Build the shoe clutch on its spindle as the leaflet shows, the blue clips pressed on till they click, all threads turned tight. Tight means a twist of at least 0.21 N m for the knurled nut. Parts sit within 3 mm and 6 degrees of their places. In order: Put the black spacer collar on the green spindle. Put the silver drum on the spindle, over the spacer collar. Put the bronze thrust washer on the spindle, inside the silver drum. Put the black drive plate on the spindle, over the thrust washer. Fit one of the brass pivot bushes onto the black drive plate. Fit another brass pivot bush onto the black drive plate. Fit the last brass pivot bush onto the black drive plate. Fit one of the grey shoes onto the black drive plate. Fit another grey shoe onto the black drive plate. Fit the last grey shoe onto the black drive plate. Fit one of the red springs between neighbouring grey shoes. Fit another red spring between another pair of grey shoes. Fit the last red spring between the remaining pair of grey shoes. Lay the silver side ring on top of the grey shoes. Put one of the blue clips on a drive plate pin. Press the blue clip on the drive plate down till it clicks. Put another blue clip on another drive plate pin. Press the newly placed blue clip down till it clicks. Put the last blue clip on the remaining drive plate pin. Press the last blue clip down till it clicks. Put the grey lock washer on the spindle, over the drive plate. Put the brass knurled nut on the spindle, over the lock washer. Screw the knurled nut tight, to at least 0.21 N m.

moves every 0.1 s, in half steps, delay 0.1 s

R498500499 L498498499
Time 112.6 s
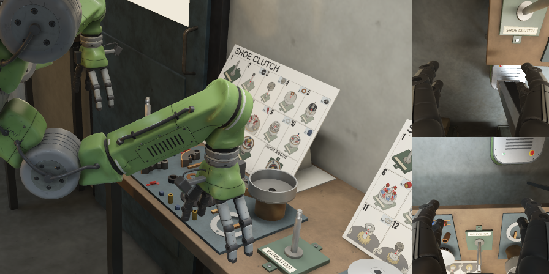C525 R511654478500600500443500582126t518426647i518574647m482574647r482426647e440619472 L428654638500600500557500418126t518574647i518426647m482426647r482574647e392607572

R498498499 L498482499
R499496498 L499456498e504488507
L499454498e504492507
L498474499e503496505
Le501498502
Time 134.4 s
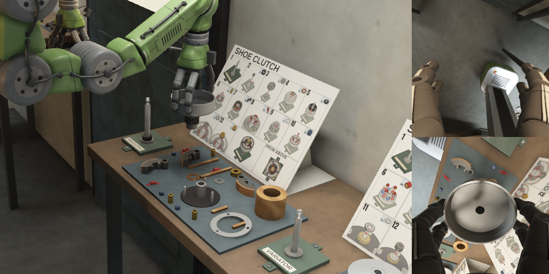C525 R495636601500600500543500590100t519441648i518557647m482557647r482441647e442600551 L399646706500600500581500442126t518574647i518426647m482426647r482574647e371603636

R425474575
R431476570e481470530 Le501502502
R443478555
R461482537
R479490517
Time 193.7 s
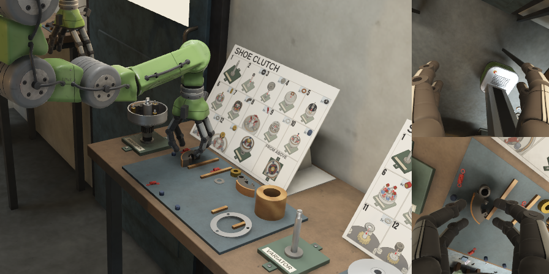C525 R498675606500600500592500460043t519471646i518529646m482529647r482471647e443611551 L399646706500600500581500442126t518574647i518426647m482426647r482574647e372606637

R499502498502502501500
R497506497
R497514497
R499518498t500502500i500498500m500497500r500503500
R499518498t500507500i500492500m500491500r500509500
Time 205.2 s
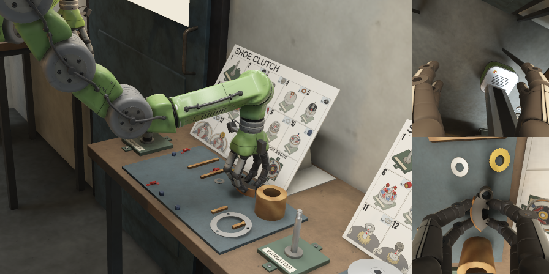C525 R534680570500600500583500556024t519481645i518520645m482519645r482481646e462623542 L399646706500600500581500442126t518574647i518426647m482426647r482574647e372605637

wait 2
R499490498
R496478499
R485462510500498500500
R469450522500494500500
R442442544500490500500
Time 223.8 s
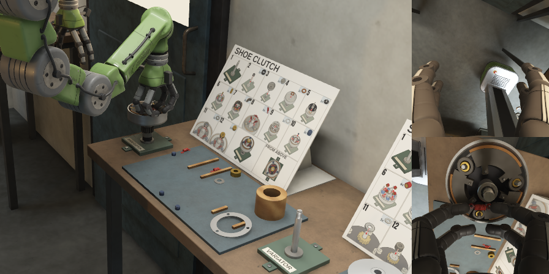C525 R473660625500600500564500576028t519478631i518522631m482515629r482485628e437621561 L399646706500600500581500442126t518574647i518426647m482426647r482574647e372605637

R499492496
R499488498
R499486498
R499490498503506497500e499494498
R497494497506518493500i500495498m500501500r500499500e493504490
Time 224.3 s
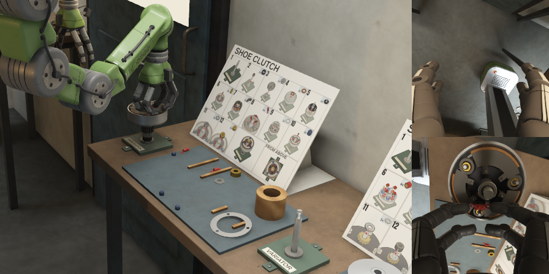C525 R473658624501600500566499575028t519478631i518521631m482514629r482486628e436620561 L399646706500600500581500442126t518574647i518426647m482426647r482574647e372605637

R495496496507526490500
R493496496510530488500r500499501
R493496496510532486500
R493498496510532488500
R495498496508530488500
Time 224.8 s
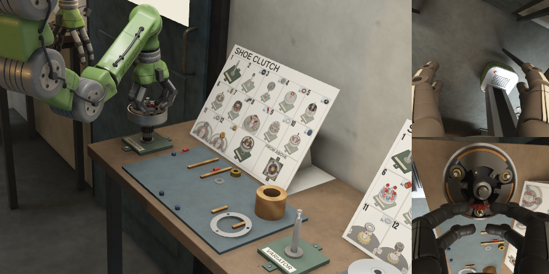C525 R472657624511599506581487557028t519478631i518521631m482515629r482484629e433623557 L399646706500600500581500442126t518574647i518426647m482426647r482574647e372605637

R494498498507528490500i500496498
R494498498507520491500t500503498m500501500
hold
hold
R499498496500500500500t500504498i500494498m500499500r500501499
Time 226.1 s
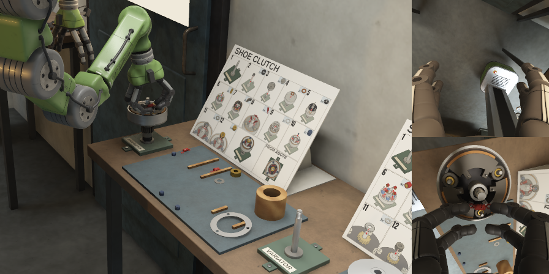C525 R471657625518598508588480543028t519478631i518521631m482515629r482486628e430626555 L399646706500600500581500442126t518574647i518426647m482426647r482574647e372605637

R501506498i500496499m500502501r500498501
R501504498
R499502498500496500500i500495498m500500501
R497502495500492500500m500499500r500501500
R499502496498492506500
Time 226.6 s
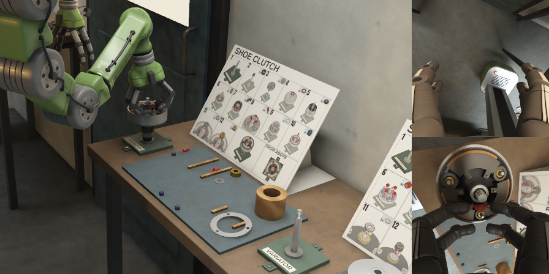C525 R472658625518598508587480544028t519478631i518522631m482516629r482484629e430627555 L399646706500600500581500442126t518574647i518426647m482426647r482574647e372605637

R501502496493496517500
R501502498489500524500
R501504498487500525500t500503499i500495498m500501500r500499500
R501504498491500518500i500496498
R501500498495500509500t500502499
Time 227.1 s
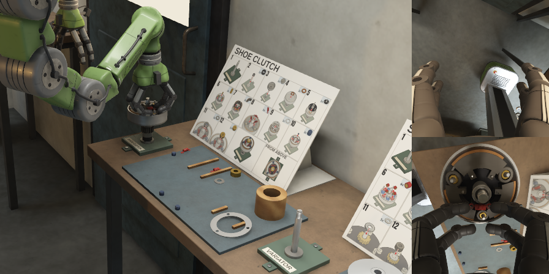C525 R471660624502600500588498548028t519478631i518522631m482516629r482485629e435622560 L399646706500600500581500442126t518574647i518426647m482426647r482574647e372605637

Rt500503499
Rt500504498i500495498m500499499r500501499
Ri500494498m500498499
Rt500502499i500497499m500499500r500501500
Rt500499500i500499500m500501501r500499501
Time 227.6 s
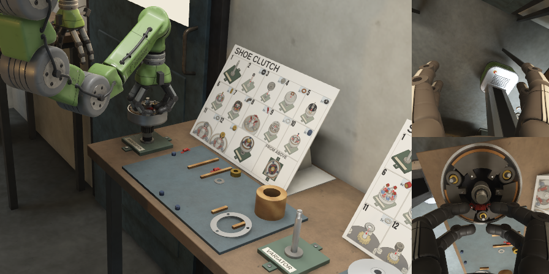C525 R471660624499600499588501548028t519478631i518522631m482516629r482485629e436621561 L399646706500600500581500442126t518574647i518426647m482426647r482574647e372605637

Ri500501500m500502501r500498501
Rt500498500i500502500m500503500r500497500
Rt500497500i500503500m500504500r500497500
Rt500497500i500504500m500504500r500496500
Rt500497500i500504500m500507501r500493501
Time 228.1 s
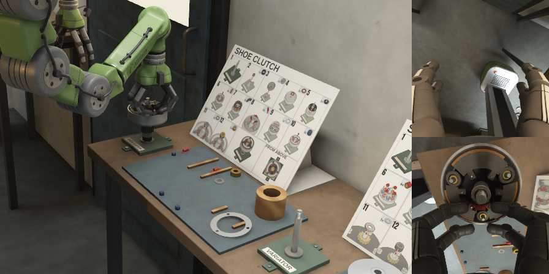C525 R471660624499600499588501548033t519475631i518524631m482519629r482482629e436621561 L399646706500600500581500442126t518574647i518426647m482426647r482574647e372605637

Rt500499500
Ri500501500
Rt500501500r500498501
R499492498
R499482498r500499500
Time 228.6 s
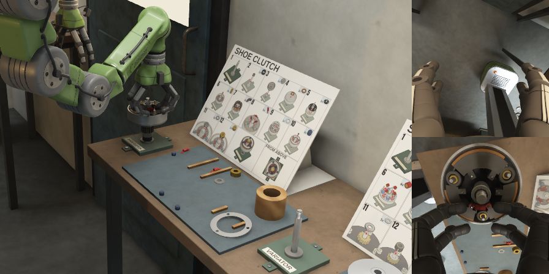C525 R471660624499600499588501548037t519474631i518526631m482525630r482476630e436621561 L399646706500600500581500442126t518574647i518426647m482426647r482574647e372605637

R505474497500494500500t500506500i500495500m500495500r500505500
R516470496500480500500
R531476494500460500500i500495500r500505500
R545488494502442501500t500502500i500495500m500495500r500505500
R553500496502430501500t500502500i500495500
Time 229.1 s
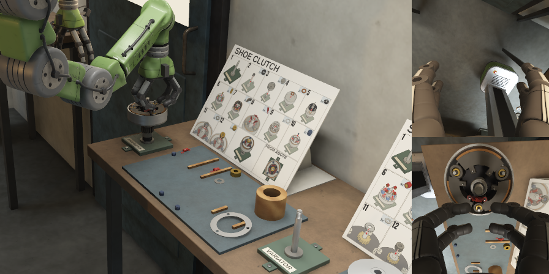C525 R475654624499600499576501565026t519480631i518521631m482520630r482480631e439616562 L399646706500600500581500442126t518574647i518426647m482426647r482574647e372605637

R553508496500426500500t500502500i500496500
R547516496501424498500t500499500i500499500
R541526495502424499500t500502498i500496498m500496498r500505498
R539534494502426499500t500500499i500499500m500499500r500501500
R537540496502426501500t500502499i500496499m500497499r500503499
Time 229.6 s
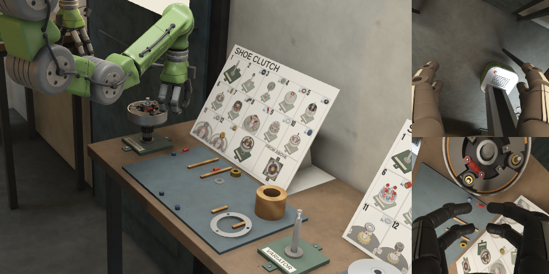C525 R487658624499600500525501597020t519481630i518517630m482516630r482484630e444614563 L399646706500600500581500442126t518574647i518426647m482426647r482574647e372605637

R535542495500426500500t500501501i500501501m500502501r500498501
R535544495502426499500
R530548496502432499500
R524556496502446499500
R516556496501464498500
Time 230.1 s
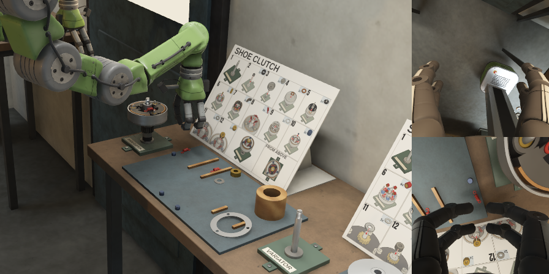C525 R497671624499600500456500590017t519483630i518516631m482516630r482484630e449615564 L399646706500600500581500442126t518574647i518426647m482426647r482574647e372605637

R505550495
R501532496
R499514498502500501500
hold
hold
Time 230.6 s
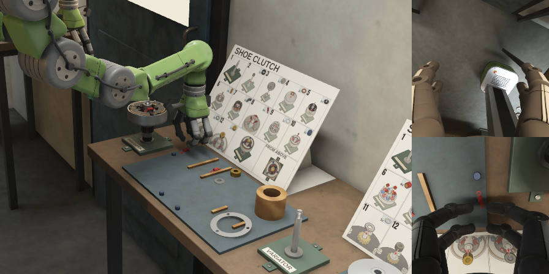C525 R499680624499600500446500584017t519483630i518516631m482517630r482484631e449616564 L399646706500600500581500442126t518574647i518426647m482426647r482574647e372605637

R499510498501500498500
R498522499t500503500i500497500m500498500r500503500
R498526499t500505500i500495500m500495500r500505500
R499522498t500505500i500495500r500505500
Rt500504500i500495500m500495500r500505500e503486505
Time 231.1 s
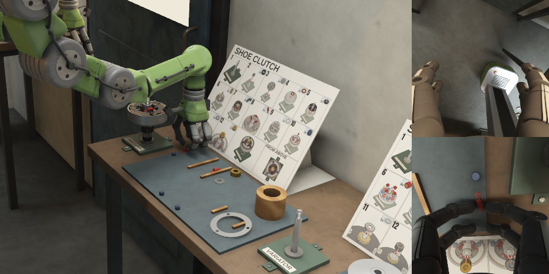C525 R499684624500600500446500584012t519486630i518514631m482515630r482486631e449617564 L399646706500600500581500442126t518574647i518426647m482426647r482574647e372605637

R499504498t500503500i500495500m500495500r500505500
Rt500503500i500495500m500495500r500505500
Rt500499500i500499500m500495500r500505500
Rm500495500r500504500
Rt500502498i500496497m500498498r500502498
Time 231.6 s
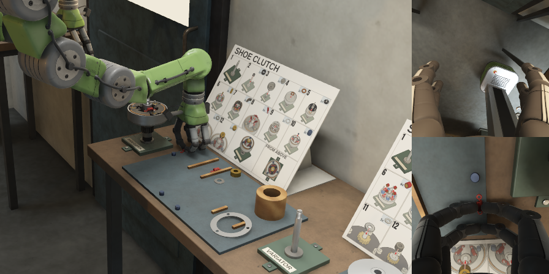C525 R499686624500600500446500584004t519489631i518509631m482507631r482493631e449616564 L399646706500600500581500442126t518574647i518426647m482426647r482574647e372605637

Rt500503498i500495497m500497497r500503497
Rt500504499i500495498r500504497
hold
hold
R499490498
R499482496500496500500
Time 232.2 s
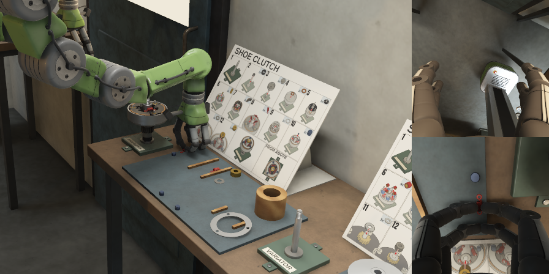C525 R499686624500600500446500584004t519490631i518509631m482507630r482494630e449616564 L399646706500600500581500442126t518574647i518426647m482426647r482574647e372605637

R502480494500482500500
R502488492500468500500
R503496490500450500500
R503502488500440500500
R503502488500448500500
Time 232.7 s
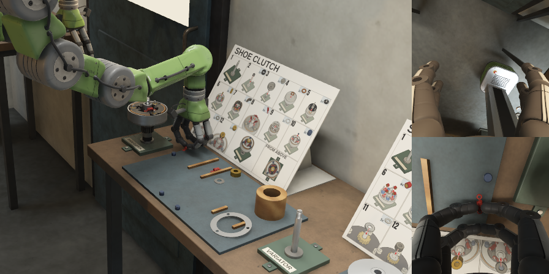C525 R499683623500600500424500565003t519490631i518509631m482507630r482494630e449616564 L399646706500600500581500442126t518574647i518426647m482426647r482574647e372605637

R503502490500462500500
R500510494500478500500
R499516498e503492503 Le501502502
R499512498
hold
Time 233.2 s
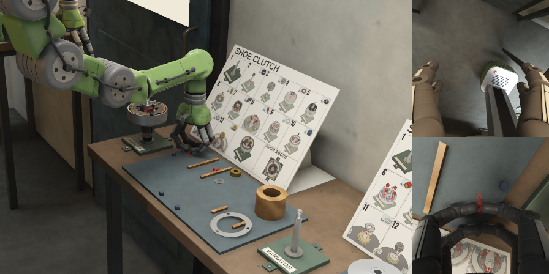C525 R500686622500600500411500545003t519490631i518509631m482507630r482494630e449615563 L399646706500600500581500442126t518574647i518426647m482426647r482574647e372605637

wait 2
Rt500502499i500497498m500498499r500502499
Rt500499500i500499500m500499500r500501500
Ri500501500m500501500r500499500
Rt500498500i500502500m500502500r500498500
Rt500497500i500503500m500503500r500497500
Rt500496500i500505500m500505500r500494500
Rt500495499i500506499m500507500r500492500
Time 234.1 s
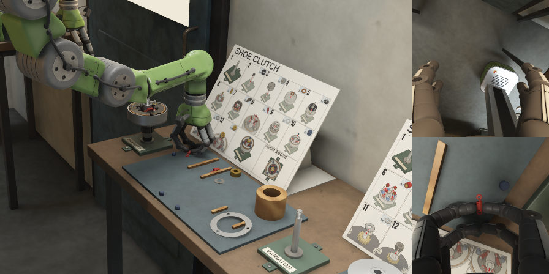C525 R500686622500600500411500546008t519487631i518511631m482509630r482492630e449615563 L399646706500600500581500442126t518574647i518426647m482426647r482574647e372605637

Rt500497499r500493500
Rt500499500
hold
R499492498
R497482497m500501501
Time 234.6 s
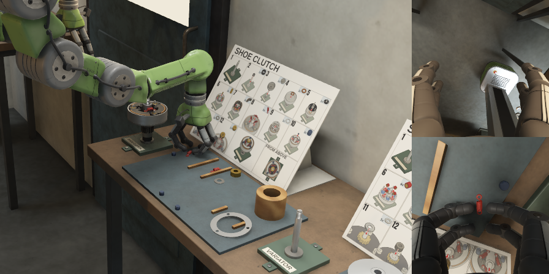C525 R500685622500600500411500546017t519483631i518516630m482516630r482484630e449615563 L399646706500600500581500442126t518574647i518426647m482426647r482574647e372605637

R497474495500506500500t500495499i500505500m500506500r500495500
R500472494500518500500t500490499i500510500m500510500r500490500
R502478492500538500500t500492500m500509500
R503488490500556500500
R503498488500568500500i500502500r500498500
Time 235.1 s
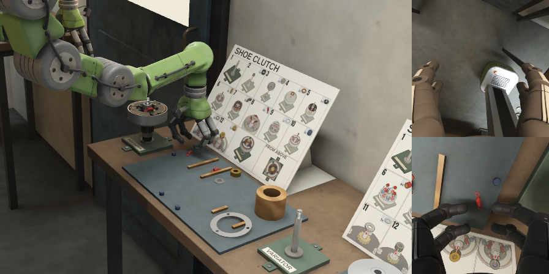C525 R500680621500600500425500567035t519474631i518526630m482525630r482475631e449615562 L399646706500600500581500442126t518574647i518426647m482426647r482574647e372605637

R503502488500572500500
R503502488500572500500
R502502486500572500500
R502500486500572500500
R504502487500572500500
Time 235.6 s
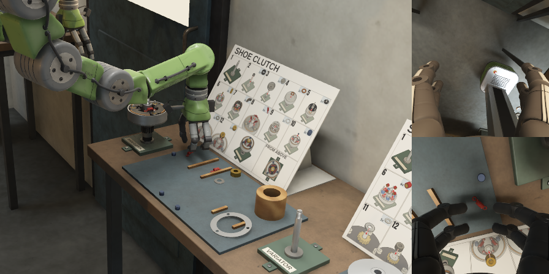C525 R501681618500600500475500597036t519474631i518526630m482526630r482474631e449617561 L399646706500600500581500442126t518574647i518426647m482426647r482574647e372605637

R503502488500570500500
R503500488500570500500
R503500488500564500500
R502500492501552498500
R500500494500534500500
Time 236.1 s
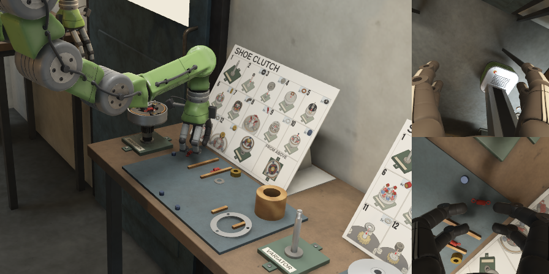C525 R502681616500600500539500592036t519474631i518526630m482526630r482474631e449619559 L399646706500600500581500442126t518574647i518426647m482426647r482574647e372605637

R497500495500516500500
hold
hold
hold
R501508498e504510501
R502514499502502501500
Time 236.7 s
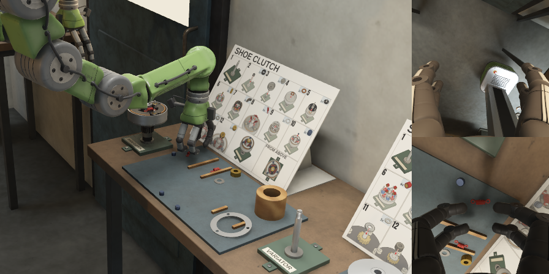C525 R502682615500600500546500589036t519474631i518526630m482526630r482474631e449620559 L399646706500600500581500442126t518574647i518426647m482426647r482574647e372605637

R501516498
R501512498
R499514496
R499512496t500504500i500497500m500497500r500503500
R499508498t500506500i500495500m500495500r500505500
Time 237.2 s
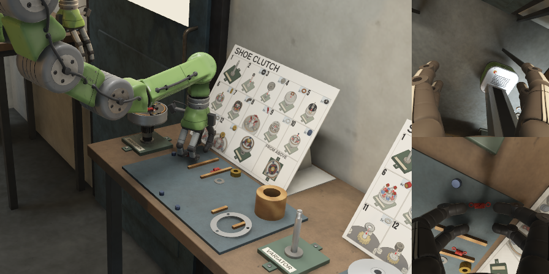C525 R502686616500600500547500588036t519474631i518526630m482526630r482474631e449621559 L399646706500600500581500442126t518574647i518426647m482426647r482574647e372606637

R499506498i500495500m500495500r500505500
Ri500495500m500495500r500505500
Rt500498499i500497499m500499499r500501499
Rt500500499i500494497m500497498r500503498
Rt500501499
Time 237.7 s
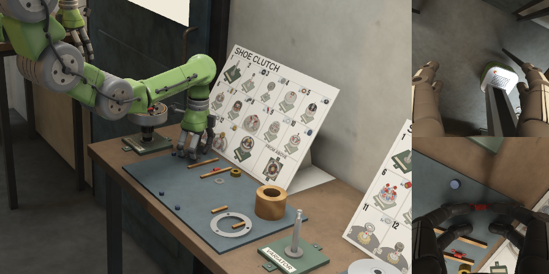C525 R502687616500600500547500588029t519478630i518522631m482520630r482480630e449621559 L399646706500600500581500442126t518574647i518426647m482426647r482574647e372606637

Rt500504500i500494498m500496499r500504499
hold
hold
Rt500503499
hold
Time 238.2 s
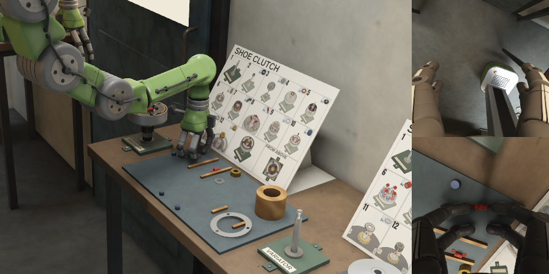C525 R502687616500600500547500589028t519478630i518522631m482516628r482484628e449621559 L399646706500600500581500442126t518574647i518426647m482426647r482574647e372606637

hold
hold
R501492498
R499482498500498500500
R493462502500488500500t500504499i500494498m500498500r500502500
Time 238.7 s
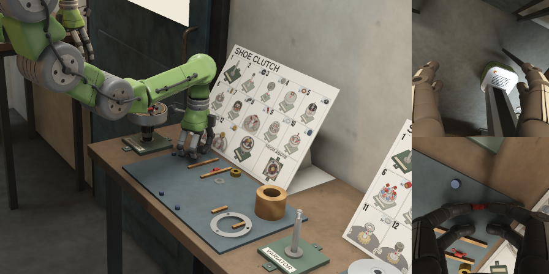C525 R502686616500600500546500589022t519480629i518518629m482516628r482484628e449621559 L399646706500600500581500442126t518574647i518426647m482426647r482574647e372606637

R485442510500474500500t500501501i500502501m500503502r500497502
R481440515500466500500i500503502
R487466509500478500500
R496490501
hold
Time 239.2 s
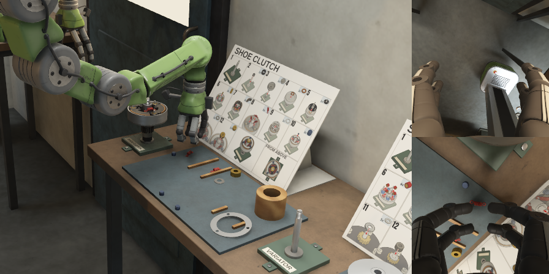C525 R499675618500600500529500596021t519482630i518519630m482518630r482482630e448619560 L399646706500600500581500442126t518574647i518426647m482426647r482574647e372606637

Rt500499500r500499500
R505508491500510500500t500493500i500506500m500506500r500494500
R511520484500524500500t500492500i500507500m500507500r500493500
R513528483500528500500i500506500m500506500r500494500
R511524484500526500500
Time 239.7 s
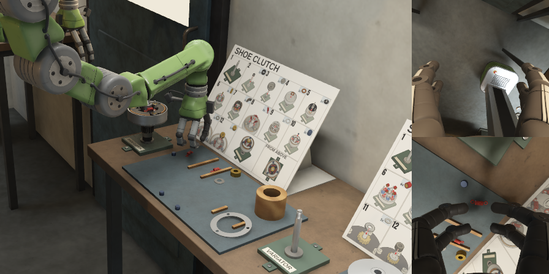C525 R501678616500600500539500592033t519475630i518524631m482524630r482476630e448620560 L399646706500600500581500442126t518574647i518426647m482426647r482574647e372606637

R505516489500518500500
R504506493
R501500496
hold
hold
R499504498
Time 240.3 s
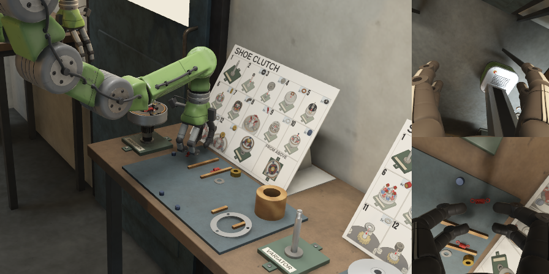C525 R502682615500600500548500587037t519474630i518526631m482526630r482474630e449621559 L399646706500600500581500442126t518574647i518426647m482426647r482574647e372606637

R499512498502502499500
R499516498
R499516498500500500500
R499514498
R499512498t500503500i500499500m500499500r500501500
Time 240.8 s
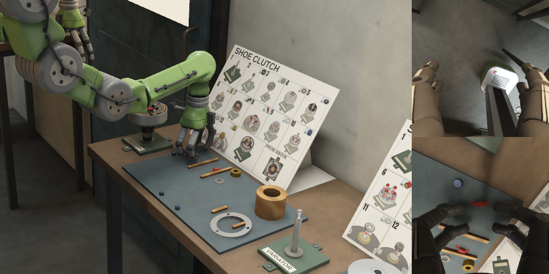C525 R502685615500600500549500587037t519474630i518526631m482526630r482474630e449622559 L399646706500600500581500442126t518574647i518426647m482426647r482574647e372606637

R499510498t500507500i500495500m500495500r500505500
R499506498
R499502498i500495500m500495500r500505500
R499502498t500498500i500498500m500499500r500501500
Rt500500498i500495497m500497498r500503498
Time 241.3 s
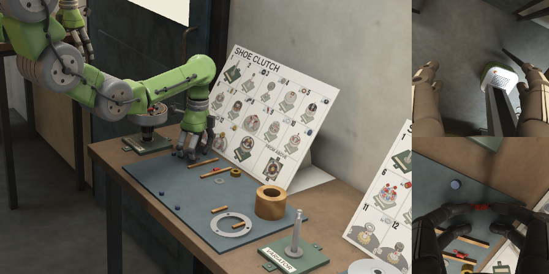C525 R502687615500600500549500587029t519479631i518523631m482521630r482479630e448622559 L399646706500600500581500442126t518574647i518426647m482426647r482574647e372606637

Rt500501498i500495497m500497498r500503498
Rt500504499i500494498m500496498r500504498
hold
Ri500494499m500498500r500502500
hold
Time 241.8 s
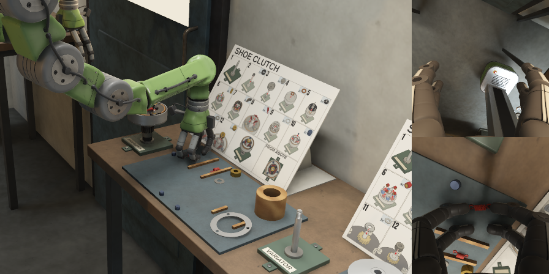C525 R502687615500600500549500587028t519478630i518522630m482517628r482483628e449622559 L399646706500600500581500442126t518574647i518426647m482426647r482574647e372606637

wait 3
R499500496
R499498496
R499492498
R498480499
R495462505501490498500
R485444510500474500500
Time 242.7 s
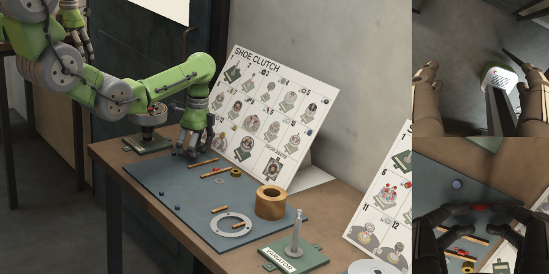C525 R501684615500600500548500588028t519478631i518521631m482516628r482484629e448622559 L399646706500600500581500442126t518574647i518426647m482426647r482574647e372606637

R473424522500452500500
R462412531500434500500
R459406536500424500500
R456410538499422502500
R451422540499422502500
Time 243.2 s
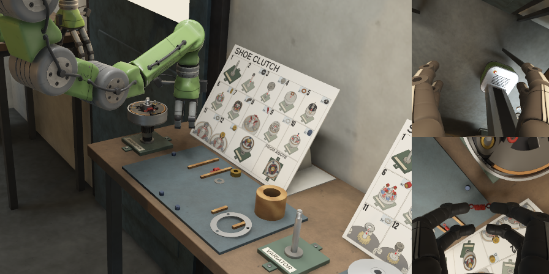C525 R493664623501600501498499600028t519478631i518521631m482516629r482484629e446617562 L399646706500600500581500442126t518574647i518426647m482426647r482574647e372606637

R448440546499422502500
R440470552500422500500
R434496556500424500500
R437514553503432503500
R448516544508446508500
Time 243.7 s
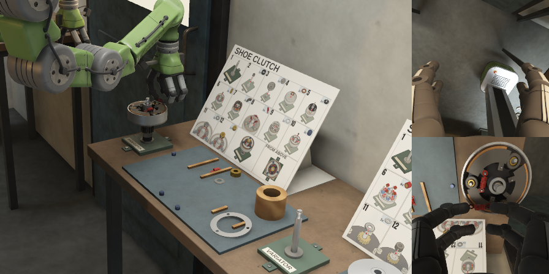C525 R478655636500600500434500575028t519478631i518521631m482516629r482484629e442609569 L399646706500600500581500442126t518574647i518426647m482426647r482574647e372606637

R469512522517468519500
R490504506523490529500
R502502494517500521500
R504498495508500508500
hold
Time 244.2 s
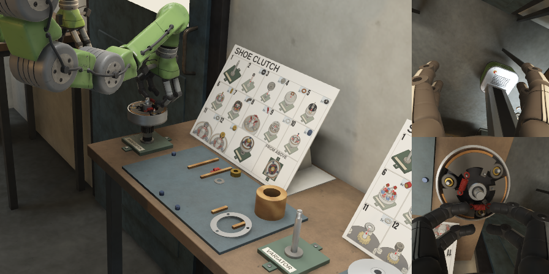C525 R472657641483598512422479560028t519478631i518521631m482516629r482484629e443611569 L399646706500600500581500442126t518574647i518426647m482426647r482574647e372606637

hold
hold
hold
R499500496
R497500495
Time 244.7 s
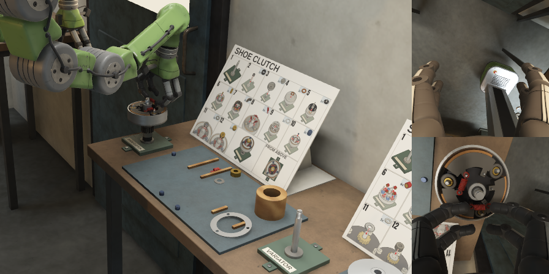C525 R472657641483598512422479560028t519478631i518521631m482516629r482484629e443611569 L399646706500600500581500442126t518574647i518426647m482426647r482574647e372606637

R497502497
R499504498
R499506498
R501504498502498501500
R501502498502494501500
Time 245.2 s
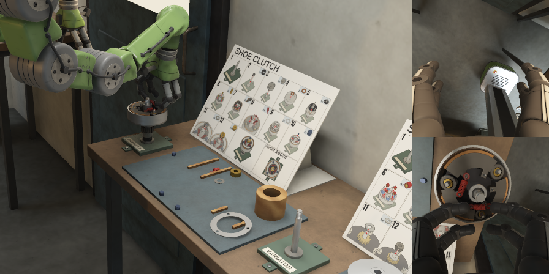C525 R472658641483598512422479560028t519478631i518521631m482516629r482484628e443611569 L399646706500600500581500442126t518574647i518426647m482426647r482574647e372606637

R503500497501488498500
R501500496493490490500
R499502498487496480500
R496504499484500477500
R497504497486500477500
